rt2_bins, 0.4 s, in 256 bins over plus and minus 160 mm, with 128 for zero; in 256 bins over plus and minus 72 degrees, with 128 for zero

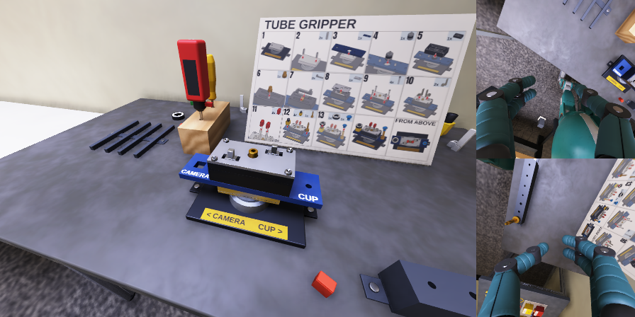R 350 -353 278, 1 -1 -100, 98 19 0, 21, tips 0 -19 145, 12 18 146, -12 19 146. L 331 328 277, 0 0 -100, 29 -96 0, 62, tips 0 40 146, 12 -39 146, -12 -39 147. Base. Head 0 38. Camera 195 0 235, 79 0 -61, 0 -100 0

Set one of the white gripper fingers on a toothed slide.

0 177 73 108 130 123 112 211 128 128 128 128 128 128 128 128 128 128 128 128 128 128 128 130 128 128 128 128 128 128 128 128 128 128 128 128 128 128
